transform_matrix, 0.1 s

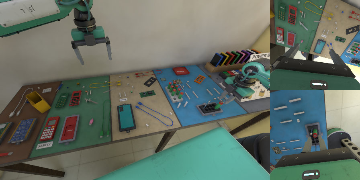R 299 -615 105, 1 0 -100, -99 14 -1, 25. L 578 -4 319, 0 0 -100, 0 -100 0, 110. Base. Camera 129 -29 559, 65 -23 -73, -33 -94 0
right matrix: -0.139 -0.990 0.009 0.299 -0.990 0.140 0.001 -0.615 -0.002 -0.009 -1.000 0.105; gripper: 0.025
left matrix: 1.000 0.000 -0.002 0.578 0.000 -1.000 0.002 -0.004 -0.002 -0.002 -1.000 0.319; gripper: 0.110
base: 0.000 0.000 0.000

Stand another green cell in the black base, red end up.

right matrix: -0.139 -0.990 0.009 0.317 -0.990 0.139 0.001 -0.596 -0.003 -0.008 -1.000 0.130
left matrix: 1.000 0.000 -0.002 0.578 0.000 -1.000 0.001 -0.004 -0.002 -0.001 -1.000 0.320
